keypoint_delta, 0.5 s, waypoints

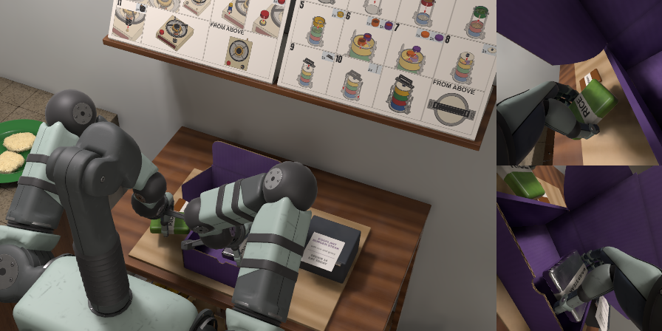R -14 1189 983, 24 97 3, 23 -8 97, 81, tips 12 -11 103, 17 87 105, 4 82 105, -10 81 102. L -200 1221 1080, 0 100 0, -4 0 -100, 54, tips 13 -7 105, 17 -73 106, 3 -73 105, -10 -73 102. Base. Camera 1286, 0 69 72, 100 1 0

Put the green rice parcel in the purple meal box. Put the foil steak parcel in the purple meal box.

R503566512492498506495504478t500513503i500492502m500494500r500499500 L501500501498499513498500482t500488499i501506500m500502500r500503500 B500500500
